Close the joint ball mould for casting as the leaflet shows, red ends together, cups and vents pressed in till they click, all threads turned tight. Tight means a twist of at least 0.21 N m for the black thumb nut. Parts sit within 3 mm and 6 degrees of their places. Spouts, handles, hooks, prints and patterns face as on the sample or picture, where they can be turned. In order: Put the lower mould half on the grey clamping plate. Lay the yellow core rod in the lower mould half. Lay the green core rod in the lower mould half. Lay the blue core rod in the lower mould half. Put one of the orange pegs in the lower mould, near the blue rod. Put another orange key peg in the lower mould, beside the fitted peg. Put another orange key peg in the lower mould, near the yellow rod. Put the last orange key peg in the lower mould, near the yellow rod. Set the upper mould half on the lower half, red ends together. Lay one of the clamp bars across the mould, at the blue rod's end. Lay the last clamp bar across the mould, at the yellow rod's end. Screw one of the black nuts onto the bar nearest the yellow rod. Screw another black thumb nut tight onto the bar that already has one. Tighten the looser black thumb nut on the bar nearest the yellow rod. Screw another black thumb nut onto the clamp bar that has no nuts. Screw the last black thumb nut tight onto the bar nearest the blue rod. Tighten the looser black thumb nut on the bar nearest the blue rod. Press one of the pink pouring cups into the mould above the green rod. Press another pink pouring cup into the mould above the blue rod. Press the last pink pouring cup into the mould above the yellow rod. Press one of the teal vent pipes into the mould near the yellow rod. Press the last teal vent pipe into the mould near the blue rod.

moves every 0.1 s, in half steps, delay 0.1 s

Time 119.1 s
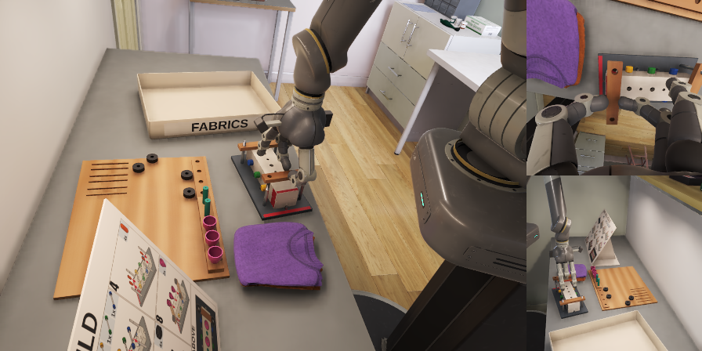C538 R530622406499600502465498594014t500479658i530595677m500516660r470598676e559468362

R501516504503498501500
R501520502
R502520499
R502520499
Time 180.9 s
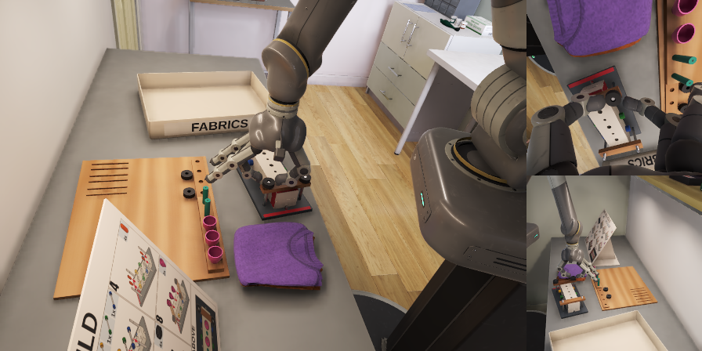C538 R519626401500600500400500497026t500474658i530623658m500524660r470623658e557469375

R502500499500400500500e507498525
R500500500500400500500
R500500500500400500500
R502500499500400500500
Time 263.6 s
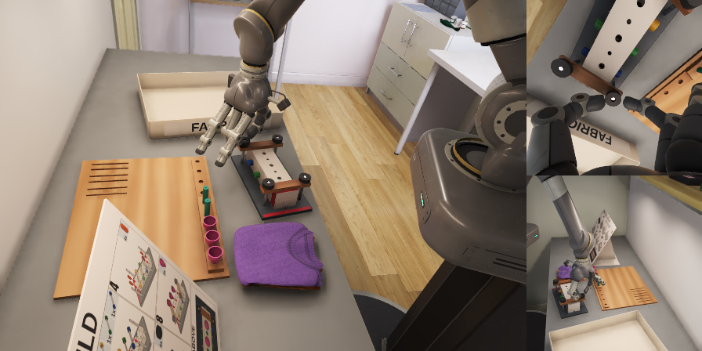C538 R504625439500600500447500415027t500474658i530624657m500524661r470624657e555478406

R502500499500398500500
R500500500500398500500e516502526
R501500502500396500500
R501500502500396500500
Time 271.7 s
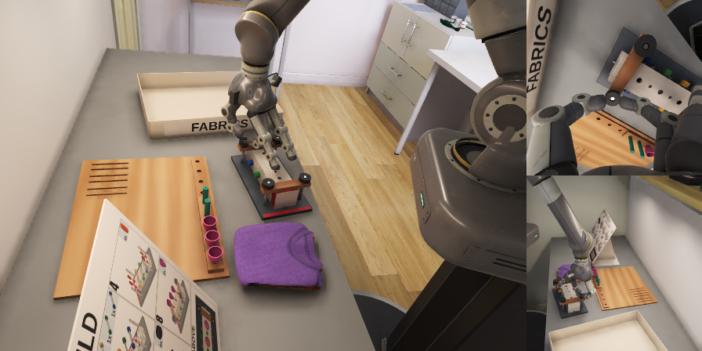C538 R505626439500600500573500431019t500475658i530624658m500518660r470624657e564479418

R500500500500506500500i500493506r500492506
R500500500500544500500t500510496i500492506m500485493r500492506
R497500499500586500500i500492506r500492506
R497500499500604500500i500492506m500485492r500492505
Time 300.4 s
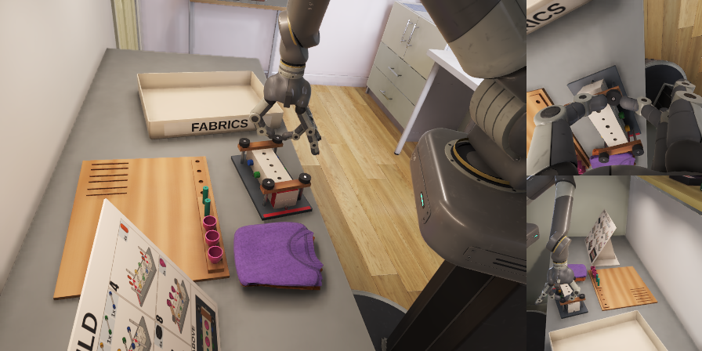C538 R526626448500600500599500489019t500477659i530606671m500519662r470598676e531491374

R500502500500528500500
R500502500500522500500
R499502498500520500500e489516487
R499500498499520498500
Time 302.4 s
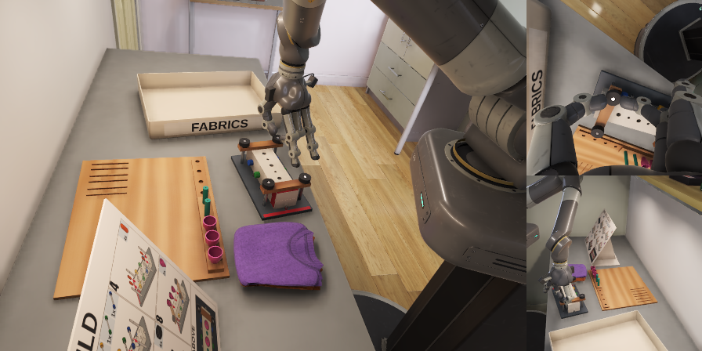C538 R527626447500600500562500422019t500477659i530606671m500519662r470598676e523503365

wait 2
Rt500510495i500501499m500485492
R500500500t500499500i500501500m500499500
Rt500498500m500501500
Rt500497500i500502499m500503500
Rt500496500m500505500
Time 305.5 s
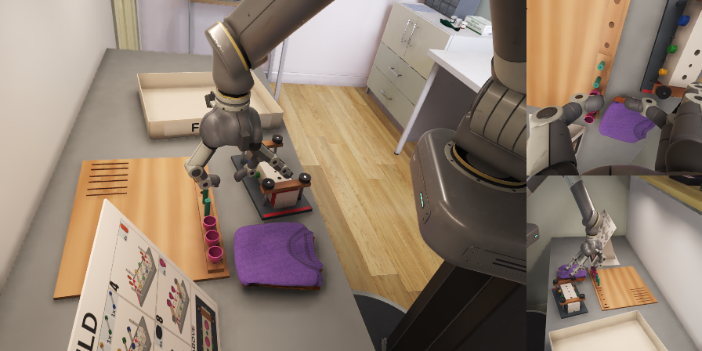C538 R495620388502600501587498550031t500472658i530620661m500526660r470625657e546485334

R478536455498472501500
R489534476498484501500
R495524493i500503497
R500514500
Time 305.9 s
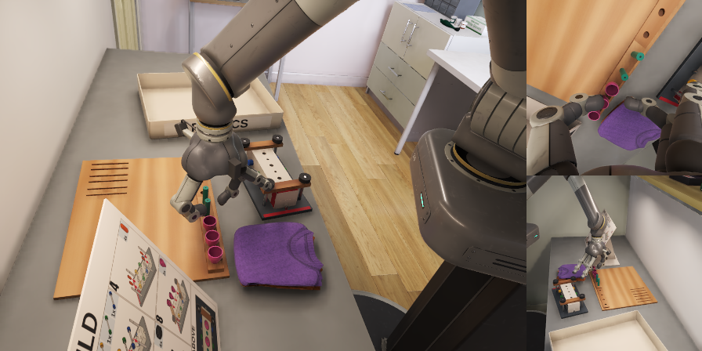C538 R490627377502600501572497570031t500472658i530619662m500526660r470625657e544489331

Ri500503497
Ri500503497
Ri500503497
hold
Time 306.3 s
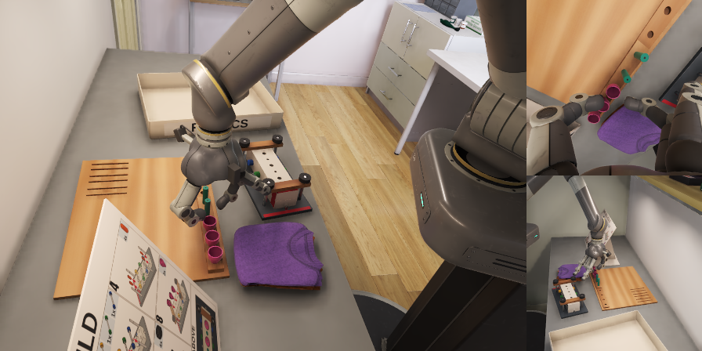C538 R490629377502600501572498570031t500472658i530616664m500526660r470625657e543490332

Ri500505496
hold
R500504500501500502500
R500514500i500505496
R500520500501502502500i500505496
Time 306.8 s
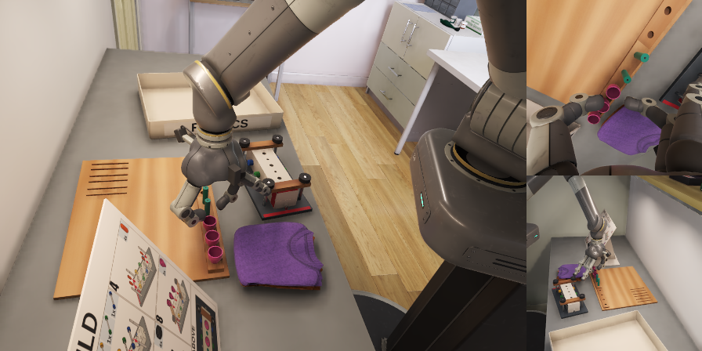C538 R490630377501600501572499570031t500472658i530621661m500526660r470625657e543490332

R499524503
R500520500
R500514500
hold
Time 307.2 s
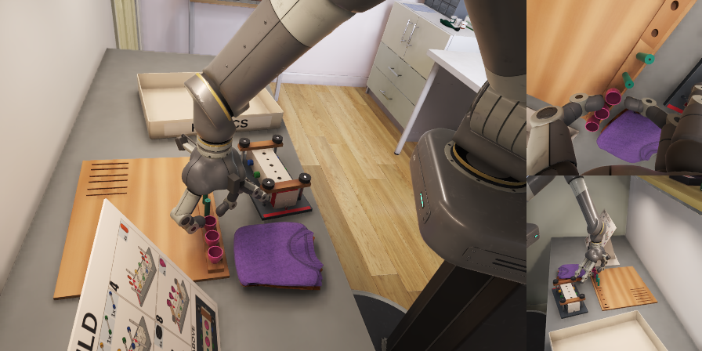C538 R490635377500600501572499569031t500472658i530624657m500526660r470625657e540493332

R500502500
R500500500
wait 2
Rt500505500m500495500
hold
Rm500495500
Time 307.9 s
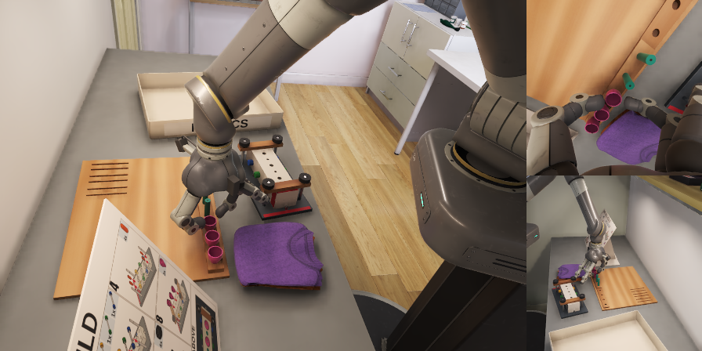C538 R490635377500600501572499569027t500474658i530625657m500524660r470625657e540493332

Rt500503500m500495500
Rt500503500m500495500
Rm500495500
Rt500500499i500499501m500497498r500499501
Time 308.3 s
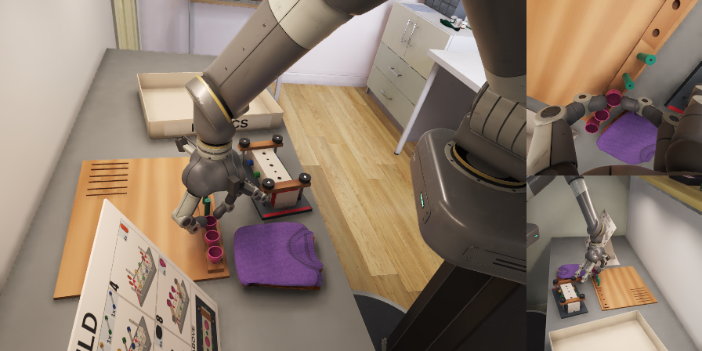C538 R490635377500600501572499569019t500477658i530625657m500520661r470625657e540493332

Rt500504497i500495504m500492495r500496504
Rt500507495i500493506m500486492r500493506
Rt500509495i500493506r500492507
R500492500t500510495i500492506m500485493r500490508
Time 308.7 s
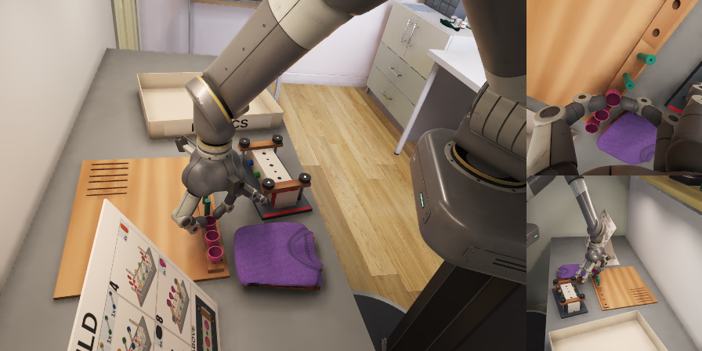C538 R490635377500600501572499569019t500476658i530620661m500518660r470619662e540493332

R500476500i500492506r500492505
R505456509t500511495i500492506m500485493r500494504
R514434520i500492505r500496503
R525428538499502498500i500492505r500493504
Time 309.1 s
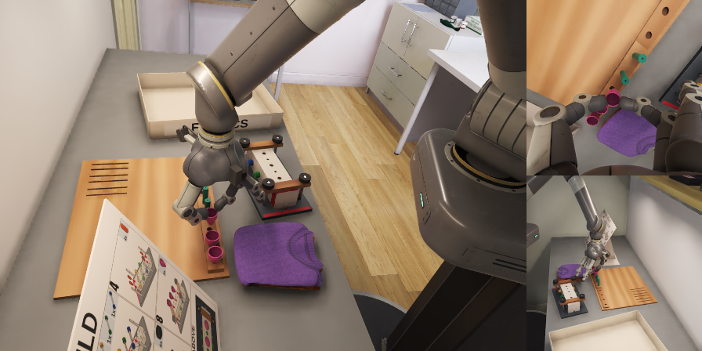C538 R491628378500600502572499569018t500477658i530611668m500518660r470609669e543490332

R538436556499506498500i500493504r500494504
R546452570499506498500i500493504r500497502
R553464578501506497500i500493503r500497501
R557476581501506497500i500495503r500499500
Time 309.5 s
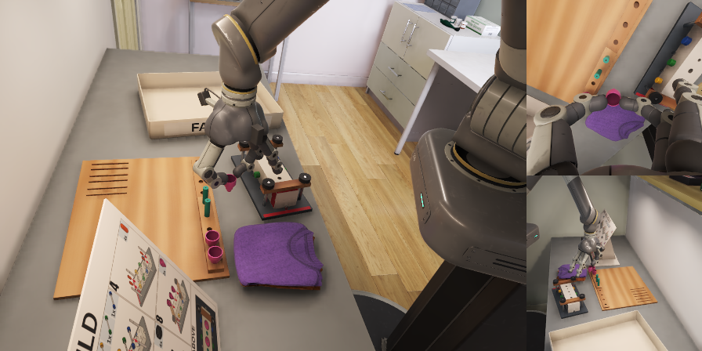C538 R500615391501600501575499566018t500477658i530602673m500518660r470605672e550480339

R557484581500506500500t500510494i500495502
R555492584500506500500i500495502r500496502
R555500584501506497500i500497501
R553508578501508497500i500498501
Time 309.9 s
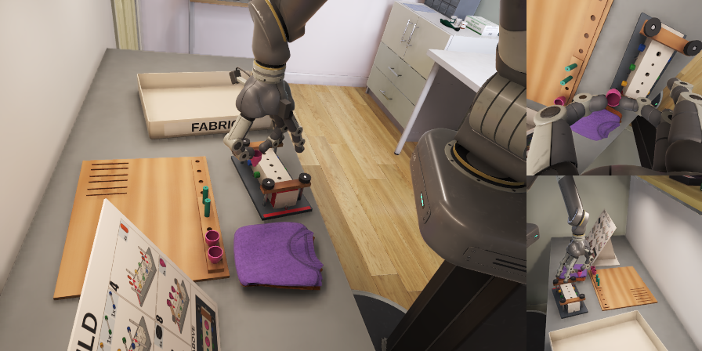C538 R512612410501600501578499563018t500477658i530595676m500518660r470602673e553474349

R549516571500506500500e478508543
R538526556500504500500r500498501e474514538
R524536534
R510536515502502499500
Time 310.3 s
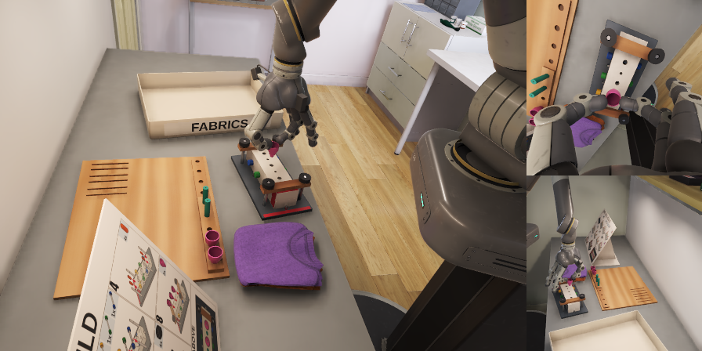C538 R522617424501600500580499560018t500477658i530595676m500518660r470598675e548476359

R504526505
R500514500
hold
hold
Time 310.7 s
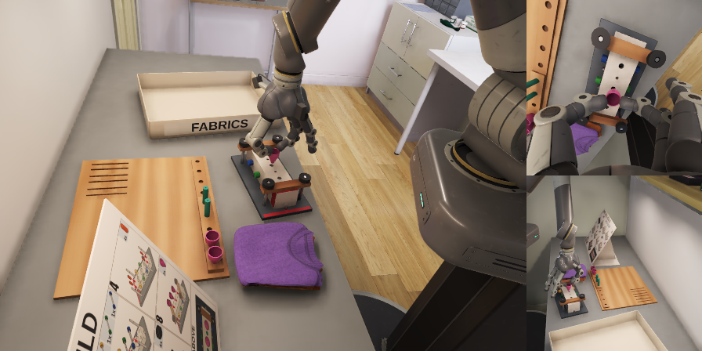C538 R523622425501600501581498559018t500477658i530595677m500518660r470598675e544479362

hold
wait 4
R502508499
R503516501499500498500
R501518502
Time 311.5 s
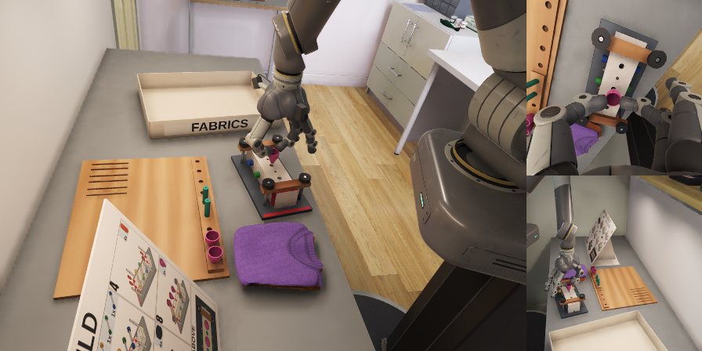C538 R523622425501600501581498559018t500477658i530595677m500518660r470598675e543479363

R498512501
hold
R502508499
hold
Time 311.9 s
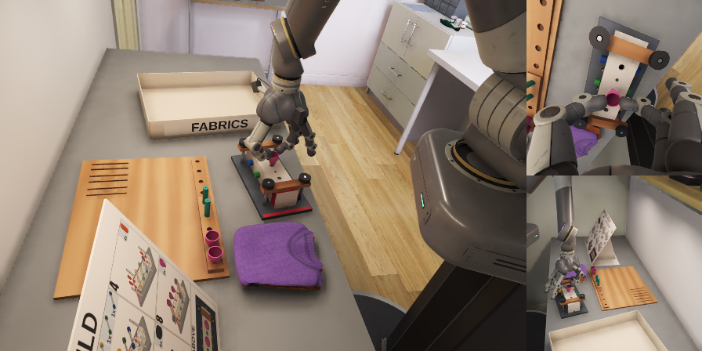C538 R523624425502600501581498559017t500477658i530595677m500518659r470598675e542480363

hold
R502500499
R502492499
R500486500
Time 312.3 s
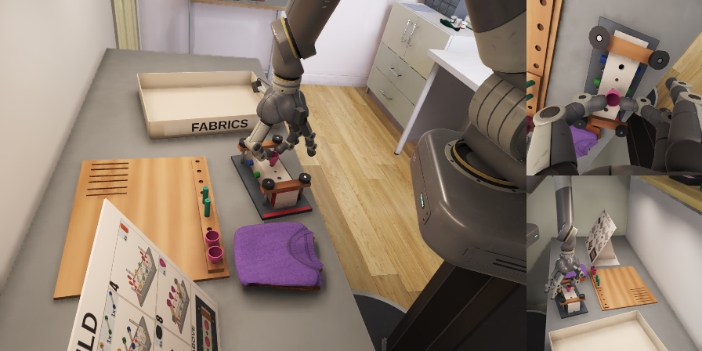C538 R523624425502600501581498559017t500477658i530595677m500517659r470598675e542480363

R500484500
R500490500
hold
hold
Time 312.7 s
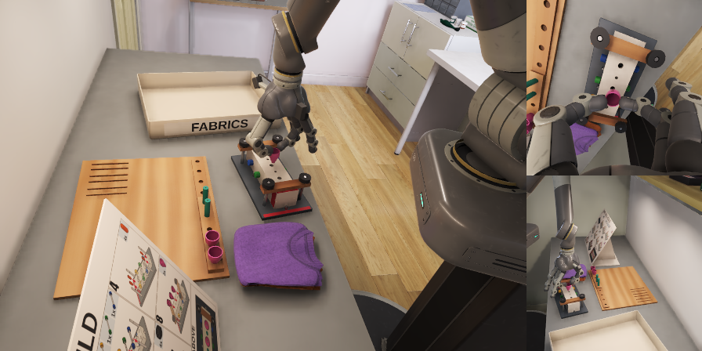C538 R523621425502600501581498559017t500477658i530595677m500517660r470598675e544479362

hold
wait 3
R500502500501500504500
R501504502502500506500
R501508502502500506500
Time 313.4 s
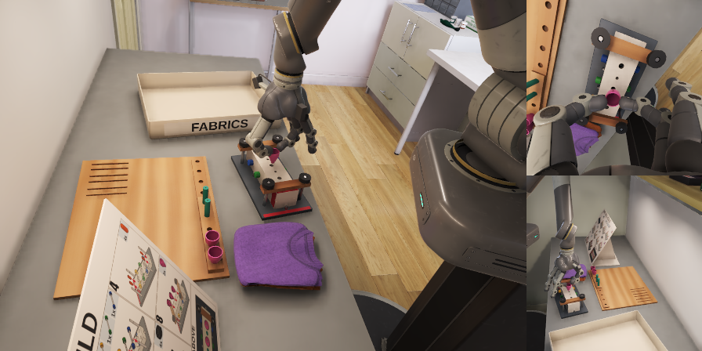C538 R523622425501600501581499559017t500477658i530595677m500518660r470598675e544478363

R501512502502500506500
R500514500
R500512500
R500508500
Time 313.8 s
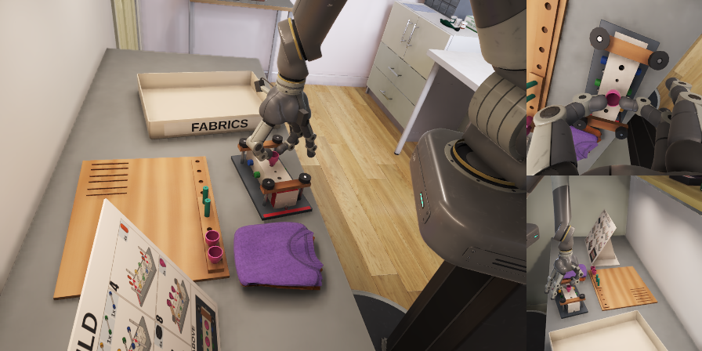C538 R523624425498600502581500559017t500477658i530595677m500518660r470598675e544478365

hold
hold
hold
R500506500t500512493m500484492r500499500
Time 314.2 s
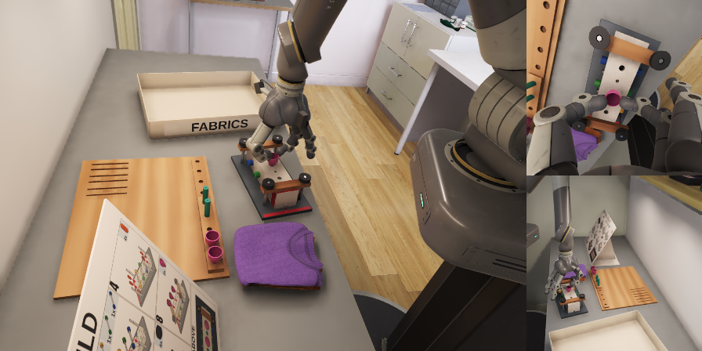C538 R523625425498600502581500559018t500477658i530595677m500518660r470598675e544479365

R500514500
R500518500r500499500
R500524500r500498501
R500524500t500511495m500482491
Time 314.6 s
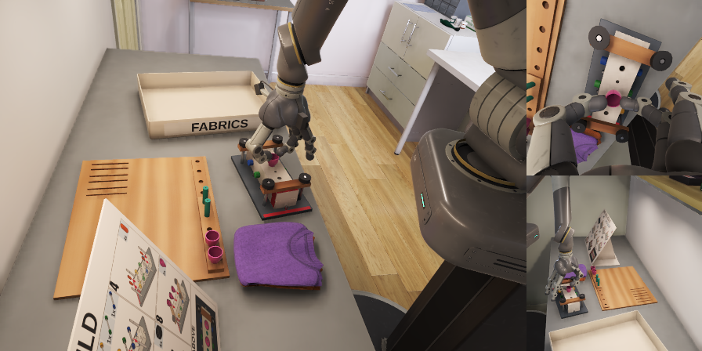C538 R523626425497600503581501559019t500477657i530595677m500519659r470596676e543479366

hold
hold
R501510502
R501502502
R501500502
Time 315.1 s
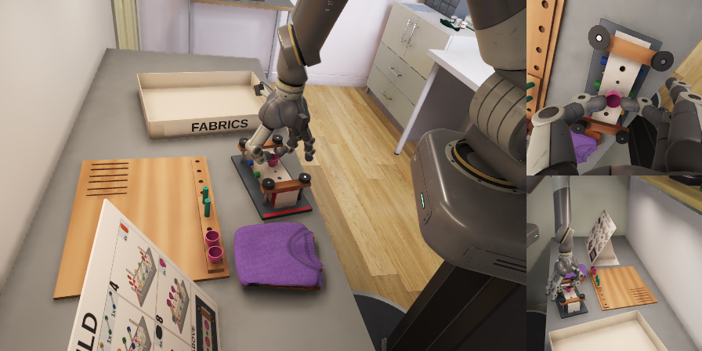C538 R523627425497600503581501559019t500476656i530595677m500519658r470595677e543479366

R500496500
hold
hold
Rt500509496m500486493
Rt500503499m500495498
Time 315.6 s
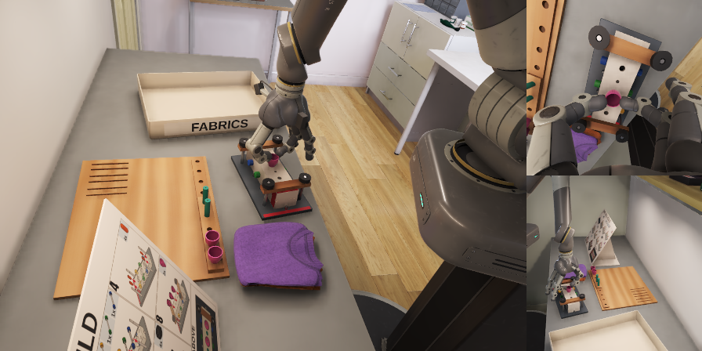C538 R523626425498600502581500559019t500477658i530595677m500518660r470595677e543479365

R501498502t500499500m500501500
Rt500498500m500502500
Rt500496500m500504500
Rt500495500m500505500
Rt500496500i500515492m500506500r500515492
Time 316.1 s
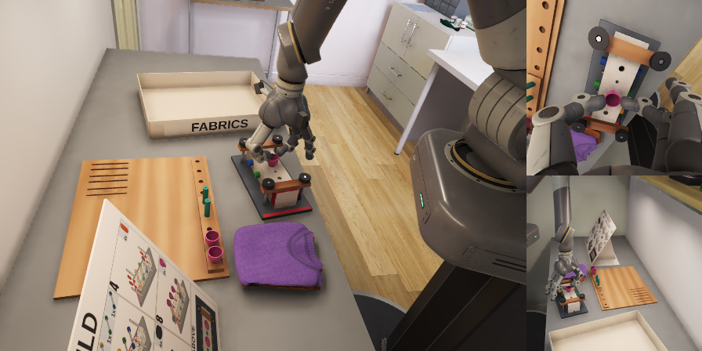C538 R523626425498600503581500559023t500474658i530595677m500521660r470595677e543479365

Rt500498500i500517491r500520488
Ri500517490r500521487
Ri500516489m500501500r500516489
Rt500501500i500513490r500512491
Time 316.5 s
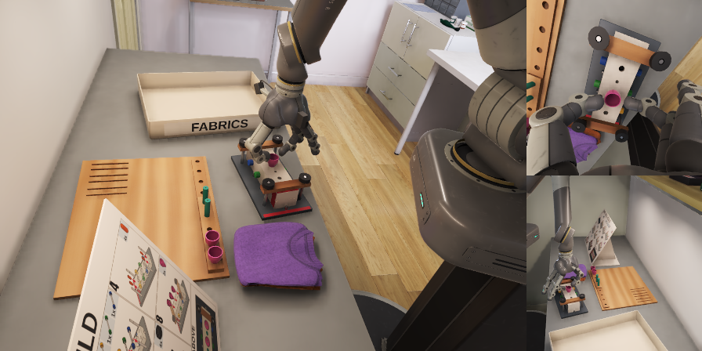C538 R523626425498600503581500559031t500472658i530611668m500526660r470614665e543479365

Ri500511491r500508494
R500496500
R499484498r500502498
R497472493500498500500
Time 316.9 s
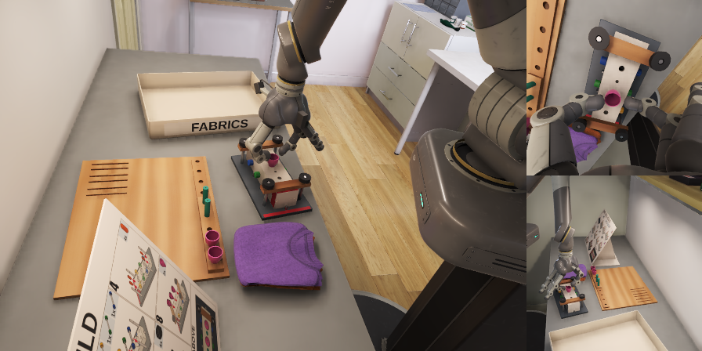C538 R523625425498600503581500559030t500472658i530623658m500526660r470623658e543479365

R483466468500492500500i500501499
R469464441500484500500
R460472423499480498500
R455484415499478496500
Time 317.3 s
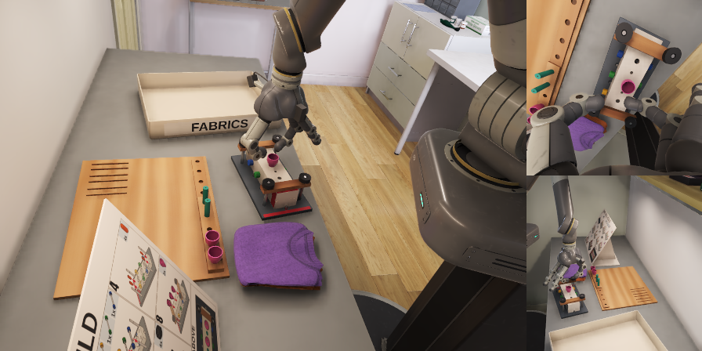C538 R518617416497600502575500566030t500472658i530625657m500526660r470624657e550474359

R451494412499476498500
R451498412499476498500
R453502411499476498500
R453508411499476498500
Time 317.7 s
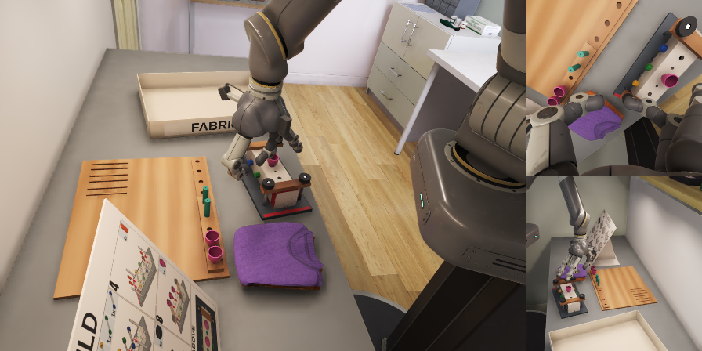C538 R507616397499600502562499578030t500472658i530625657m500526660r470624657e554474347

R453512411499476498500
R455518415499478498500
R457526422497480499500
R464532433497482499500
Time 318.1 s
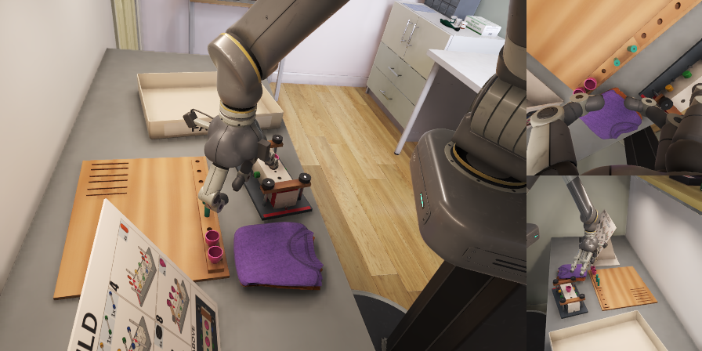C538 R497619377501600502548498588030t500472658i530625657m500526660r470624657e553478338

R475536452498488501500
R485538472498492501500
R493530488
R497520499
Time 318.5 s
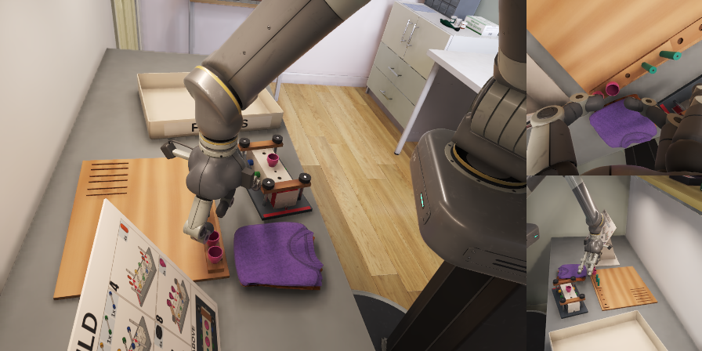C538 R492627367502600502540498592030t500472658i530625657m500526660r470624657e549484333

R500508500501500502500
hold
hold
R501500502
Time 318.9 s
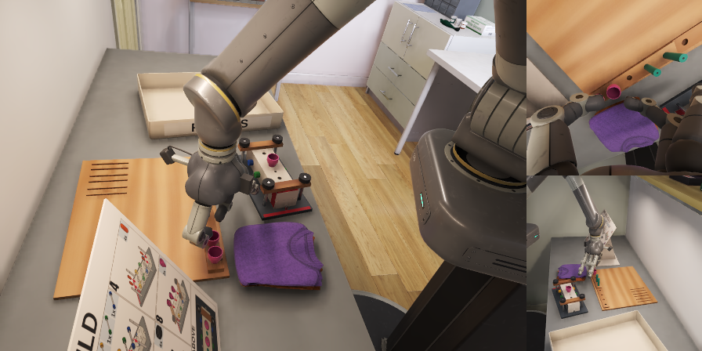C538 R492629367501600502540498592030t500472658i530625657m500526660r470624657e547485333

hold
hold
R503508501
R503518501500502500500
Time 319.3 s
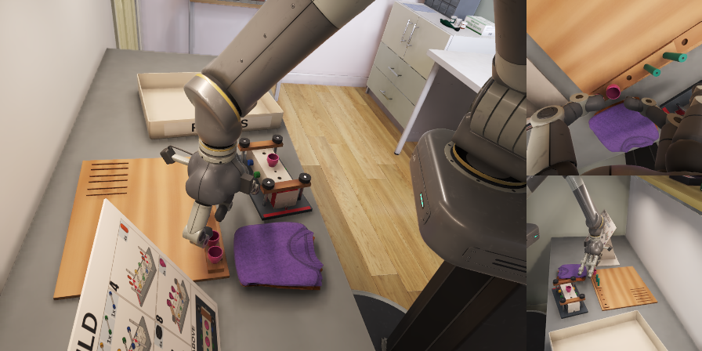C538 R492629367501600502540498592030t500472658i530625657m500526660r470624657e547485333

R501524502
R500522500
R500516500
R500510500
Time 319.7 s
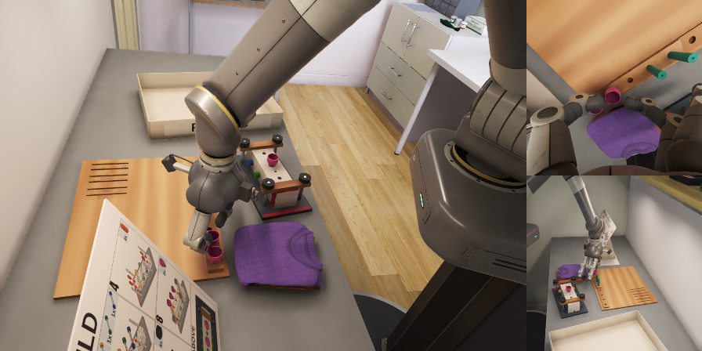C538 R492634368501600502540498591030t500472658i530625657m500526660r470624657e544488333

hold
R500502500
hold
hold
Rt500504500m500496500
